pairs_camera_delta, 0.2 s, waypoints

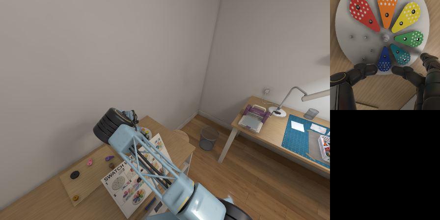R -241 263 1148, 8 79 61, 97 8 -24, 31, tips 0 -29 158, 30 95 176, 0 25 160, -30 96 176. Base. Camera 1758, 0 -78 -63

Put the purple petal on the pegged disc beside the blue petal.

position x=-7 y=-12 z=-17 rotation rx=+0.0 ry=-3.0 rz=-2.4 grip=+12 thumb thumb_x=+0 thumb_y=-6 thumb_z=+0 index index_x=+0 index_y=+17 index_z=-9 middle middle_x=+0 middle_y=+7 middle_z=+0 ring ring_x=+0 ring_y=+16 ring_z=-10 | base forward=+0 left=+0 turn_left=+0.0
